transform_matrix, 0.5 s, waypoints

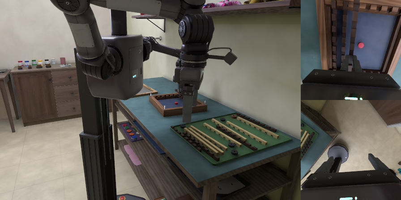R 432 -358 390, 0 0 -100, 0 -100 0, 110. L 223 691 116, 2 -4 -100, -81 -58 0, 12. Base. Camera 495 -901 608, -29 90 -34, 95 31 0
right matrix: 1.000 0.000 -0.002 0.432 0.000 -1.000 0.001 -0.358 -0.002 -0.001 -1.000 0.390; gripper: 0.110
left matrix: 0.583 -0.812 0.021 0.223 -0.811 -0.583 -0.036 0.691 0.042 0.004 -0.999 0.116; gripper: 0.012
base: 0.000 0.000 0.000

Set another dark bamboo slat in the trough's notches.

right matrix: 1.000 0.000 -0.001 0.433 0.000 -1.000 0.002 -0.358 -0.001 -0.002 -1.000 0.390
left matrix: 0.582 -0.813 0.020 0.202 -0.813 -0.582 -0.035 0.711 0.040 0.004 -0.999 0.091; gripper: 0.000
base: 0.000 0.000 -0.001
